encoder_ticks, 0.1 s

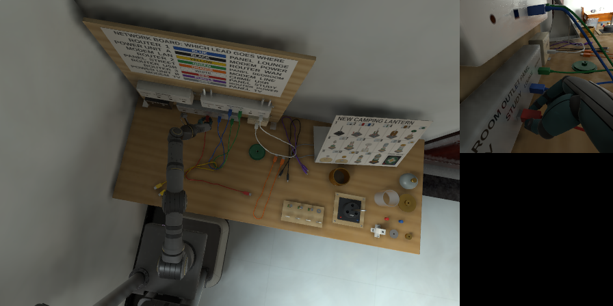R joints -5 61 13 60 101 -54 -9, 720 5 79, 76 1 -64, -7 -99 -10, 3, tips 9 28 103, 14 50 106, 5 37 53. Torso joints 505. Base. Camera 323 -166 1356, 19 2 -98, 18 -98 1
1992,2740,2199,2730,3192,1436,1947,3,9,28,103,14,50,106,5,37,53,505,0,0,2048

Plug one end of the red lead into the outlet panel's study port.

1993,2738,2199,2735,3191,1437,1950,0,11,34,102,15,43,104,5,38,53,505,0,0,2048
